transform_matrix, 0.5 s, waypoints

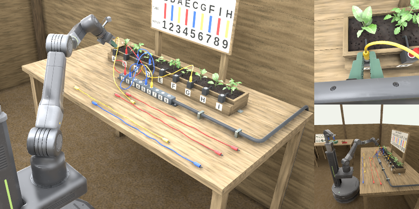R 754 388 115, 70 0 -71, 0 -100 0, 11. Base. Camera -504 -1163 866, 63 59 -50, 70 -71 4
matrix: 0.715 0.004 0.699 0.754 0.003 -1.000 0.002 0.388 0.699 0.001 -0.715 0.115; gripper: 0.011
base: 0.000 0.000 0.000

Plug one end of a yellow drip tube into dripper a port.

matrix: 0.719 0.004 0.695 0.754 0.005 -1.000 0.000 0.387 0.695 0.003 -0.719 0.098; gripper: 0.000
